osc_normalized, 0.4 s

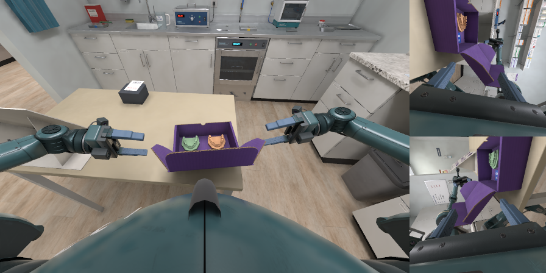R 405 -202 965, -9 97 -24, 20 -22 -96, 92. L 364 190 966, 9 -97 -24, -16 -25 95, 93. Base. Head 0 49. Camera 108 0 1297, 66 0 -75, 0 -100 0

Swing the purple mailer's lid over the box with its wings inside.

[-0.025, -0.029, -0.035, 0.213, -0.198, 0.010, -0.84, -0.035, 0.028, -0.031, -0.186, -0.229, -0.021, -0.83, 0.000, 0.000, 0.000, 0.000, 0.000]
